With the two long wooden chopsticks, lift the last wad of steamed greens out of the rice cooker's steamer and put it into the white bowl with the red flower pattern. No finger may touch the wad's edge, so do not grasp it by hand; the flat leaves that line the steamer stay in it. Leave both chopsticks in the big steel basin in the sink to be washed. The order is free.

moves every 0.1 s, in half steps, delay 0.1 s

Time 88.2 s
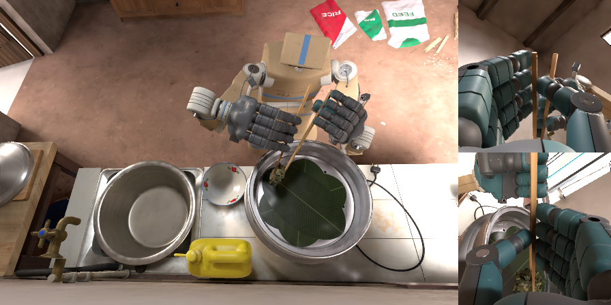C565 R531658339593520469497420440001t500484680i543511683m514511683r486511683l457511683e472718396 L559649353431428499451546574002t500515680i543487683m514487683r486487683l457487683e630767385

R504496504
hold
hold
hold
hold
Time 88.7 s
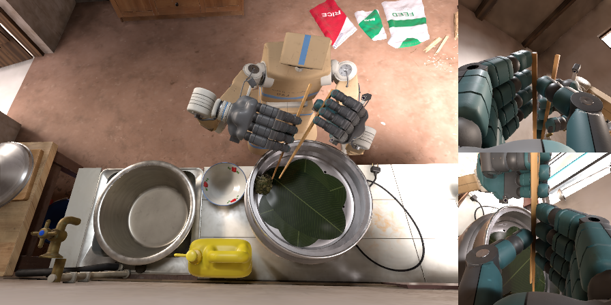C565 R531658339593520469497420440001t500484680i543511683m514511683r486511683l457511683e472718396 L559649353431428500452546575002t500515680i543487683m514487683r486487683l457487683e630767385

hold
Li500500501m500511495
R500496502502500502500 L510498497498502498500
R500494500508502503500 L523502488496506496500
R500492498512502505500 L540504478492512497500
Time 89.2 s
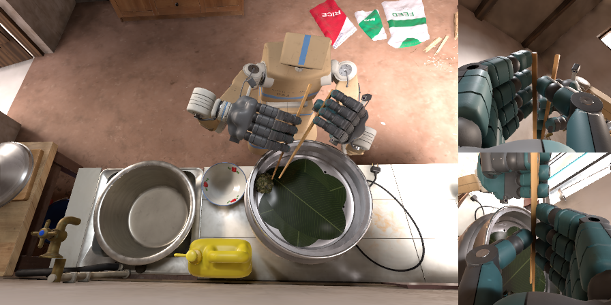C565 R531658339593521469498421439001t500484680i543511683m514511683r486511683l457511683e473716396 L560649352430429501453547575002t500515680i543487683m514487683r486487683l457487683e632766385

R500492498517502507500 L550506471490516497500
R498492496519502506500 L553506469490518497500
R496492496516502505500 L553506469490518497500
R495494494516502505500 L553504467490516497500
R497494494517502507500 L549504467490516497500
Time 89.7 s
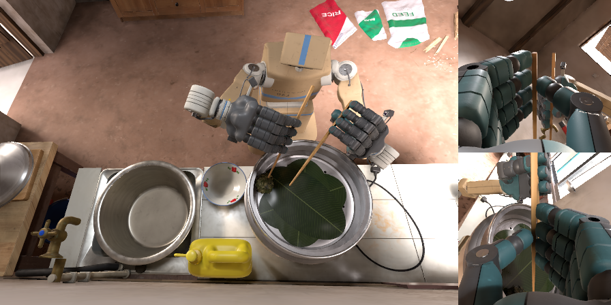C565 R530657337591530472500432427001t500484680i543511683m514511683r486511683l457511683e479706397 L574652343429432519467556576002t500515680i543487683m514487683r486487683l457487683e640755383

R500494498514502505500 L544502474490514497500
R500494500510502503500 L536502481492512499500
R500496500506502503500 L523500488496508498500
L508498497
hold
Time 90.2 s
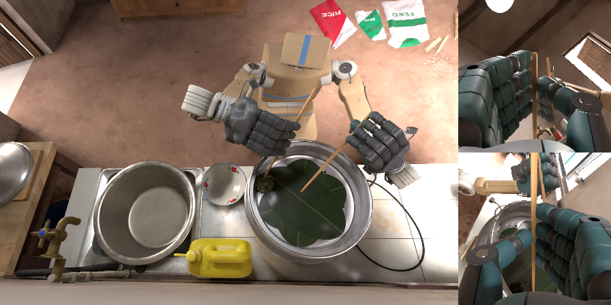C565 R529656335590536475502440420001t500484680i543511683m514511683r486511683l457511683e483699399 L583654336430435531476562575002t500515680i543487683m514487683r486487683l457487683e640745382

L500496504
hold
hold
R502510520505500493500
R501524536509498489500
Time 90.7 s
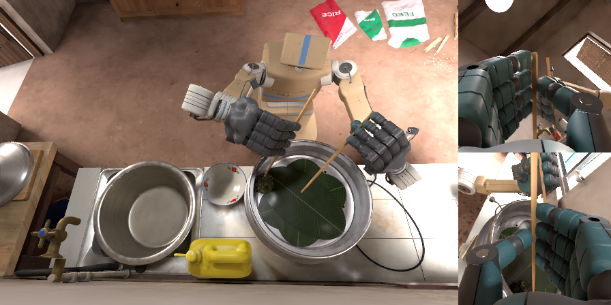C565 R529657337590535475500441419001t500484680i543511683m514511683r486511683l457511683e481702398 L583653337430435531476562575002t500515680i543487683m514487683r486487683l457487683e640745382

R495530533507498489500
R494526523505498491500
R493524513503498494500
R490522503500496496500
R483512491498494498500
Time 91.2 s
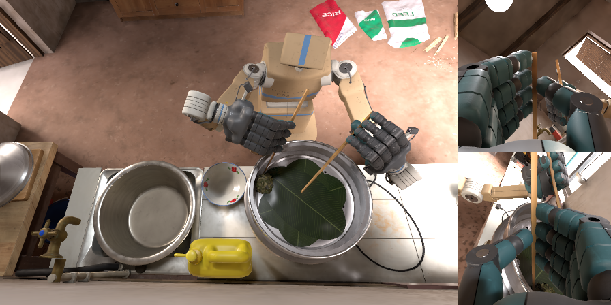C565 R527665341593529477497444417001t500484680i543511683m514511683r486511683l457511683e472717397 L583653336430436531476562575002t500515680i543487683m514487683r486487683l457487683e640745382

R480502482498494498500
R490498477500496498500
R500500476500498498500
R508500477498500498500
R508500479498502498500
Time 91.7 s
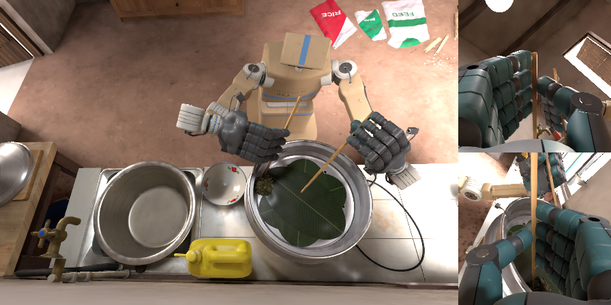C565 R524666334594527481499444417001t500484680i543511683m514511683r486511683l457511683e475713396 L583654336430435531476561575002t500515680i543487683m514487683r486487683l457487683e640745382

R508498481498502498500
R507498483498502498500
R493498493496502496500
R478498502495500494500
R468500503493498495500
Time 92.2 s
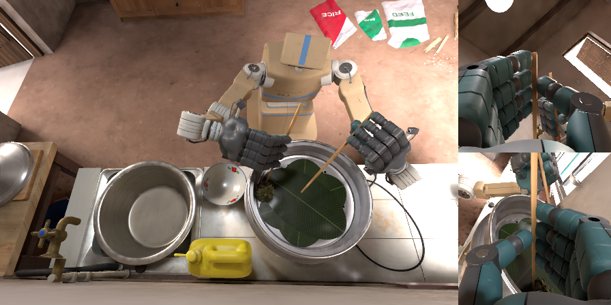C565 R522666330595523479497441419001t500484680i543511683m514511683r486511683l457511683e475713396 L583654336430435531476561575002t500515680i543487683m514487683r486487683l457487683e640745382

R472500501493498495500
R482502496493498495500
R489504493491498495500
hold
hold
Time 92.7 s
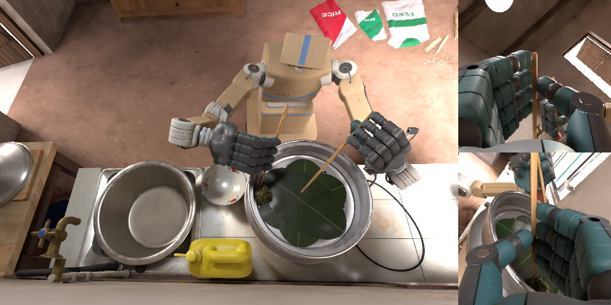C565 R517668328596518480496437423001t500484680i543511683m514511683r486511683l457511683e473714397 L583654336430435531476561575002t500515680i543487683m514487683r486487683l457487683e640745382

R505496506500500500500
hold
R502498502500498498500
R495500494497496494500
R489504487495496490500
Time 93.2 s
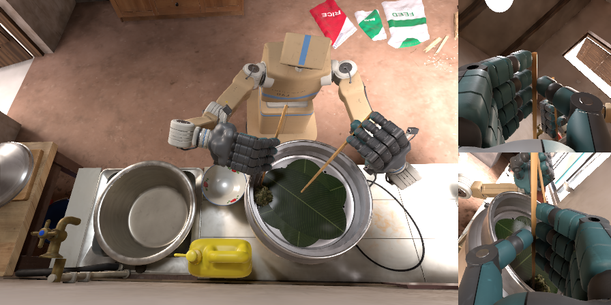C565 R516668327597516482496436423001t500484680i543511683m514511683r486511683l457511683e474713397 L583654336430435531476561575002t500515680i543487683m514487683r486487683l457487683e640745382

R489506485495498488500
R493506485497498486500
R505500484499500488500
R517496484503502490500
R527492489505502493500
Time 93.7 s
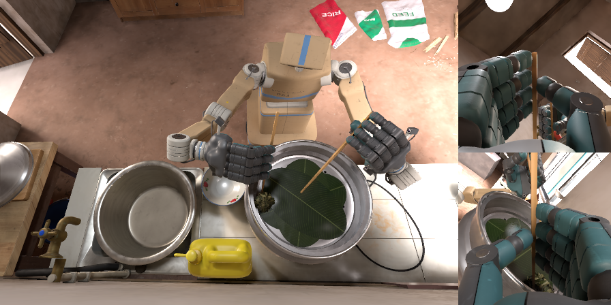C565 R515669321598504483489436424001t500484680i543511683m514511683r486511683l457511683e475714396 L583654336430435531476561575002t500515680i543487683m514487683r486487683l457487683e640745382

R531494491506504497500
R538492495506504503500
R542494494507504507500
R548496502503502514500
R549502504497500516500
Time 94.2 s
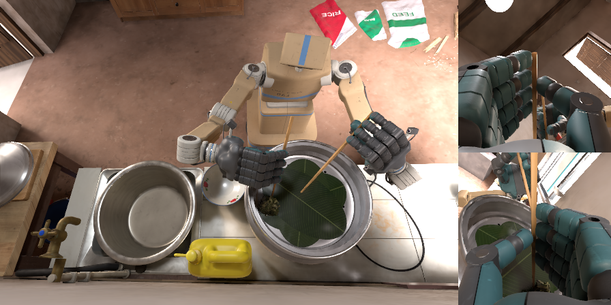C565 R525668318598510481491440421001t500484680i543511683m514511683r486511683l457511683e481711394 L583654336430435531476561575002t500515680i543487683m514487683r486487683l457487683e640745382

R531500507497500510500
R513500507
hold
hold
hold
R520494516493502509500
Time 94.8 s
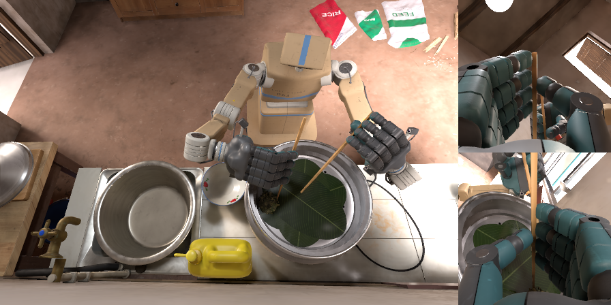C565 R529668318597514481494439421001t500484680i543511683m514511683r486511683l457511683e483709394 L583654336430435531476561575002t500515680i543487683m514487683r486487683l457487683e640745382

R534490523488504517500
R539478529488504521500
R533468527488506523500
R520466520486508525500
R503474510488508525500
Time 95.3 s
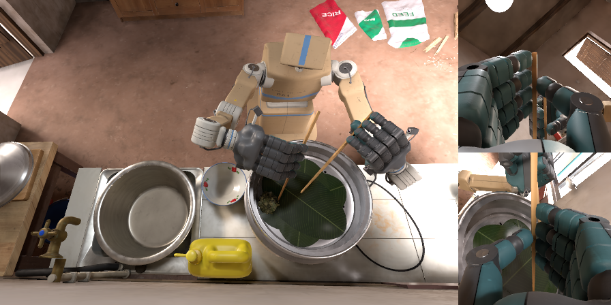C565 R537664322592529474502430428001t500484680i543511683m514511683r486511683l457511683e488704395 L583653336430435531476561575002t500515680i543487683m514487683r486487683l457487683e640745382

R486488501490508519500
R476502496491508515500
R469514489495510511500
R473514488497508506500 Li500499502r500511495l500511495
R483510493
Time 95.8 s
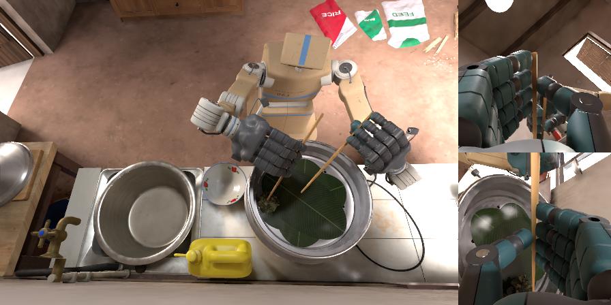C565 R531664320585540465507426433001t500484680i543511683m514511683r486511683l457511683e488698397 L583654336430435531476561575002t500515680i543487683m514487683r486487683l457487683e640745382

hold
hold
hold
R483496510499496488500
R463496513498490474500
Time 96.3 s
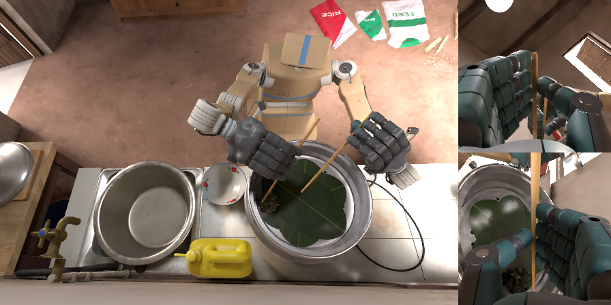C565 R529664319585540464507426434001t500484680i543511683m514511683r486511683l457511683e486699397 L583653336430435531476561575002t500515680i543487683m514487683r486487683l457487683e640745382

R447498513499488466500
R449498513501486464500
R453500510503488464500
R460506506503490466500
R468514501503492470500
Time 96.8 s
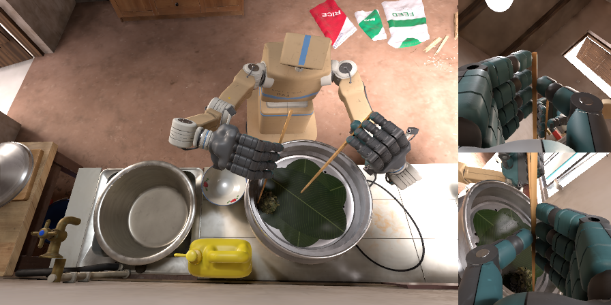C565 R515664321596511474490426433001t500484680i543511683m514511683r486511683l457511683e474711397 L583654336430436531476561575002t500515680i543487683m514487683r486487683l457487683e640745382

R476518500504492476500
R488520501506492481500
R498520498507494485500
R509510493511498489500
R519498488517500492500
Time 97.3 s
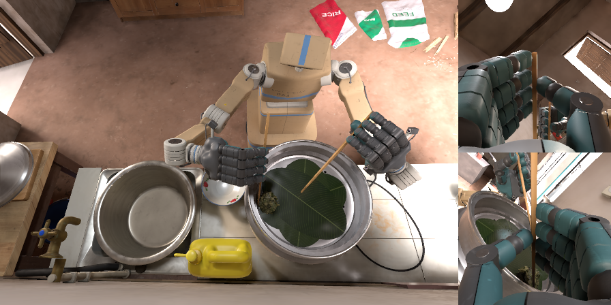C565 R510669319598493481481433428001t500484680i543511683m514511683r486511683l457511683e471720396 L583654336430435531476561575002t500515680i543487683m514487683r486487683l457487683e640745382

R529488487520502494500
R533486489518504496500
R535490493512502501500
R540492498506500503500
R545496506501500508500
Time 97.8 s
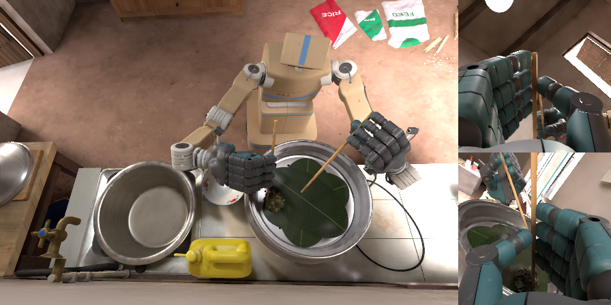C565 R518667315597493479478445419001t500484680i543511683m514511683r486511683l457511683e477717394 L583654336430435531476561575002t500515680i543487683m514487683r486487683l457487683e640745382

R541500510497498512500
R530502515493498517500
R520504520490500521500
R514506519490504525500
R517504514490504527500
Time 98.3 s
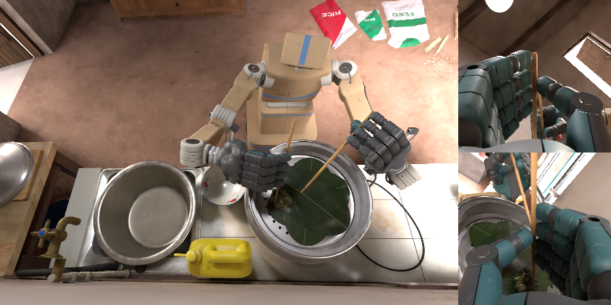C565 R525668316597507479488438422001t500484680i543511683m514511683r486511683l457511683e480713394 L583654336430435531476561575002t500515680i543487683m514487683r486487683l457487683e640745382

R523504510495506529500
R527504506498508526500
R516502505499504516500
R505500506499502506500
hold
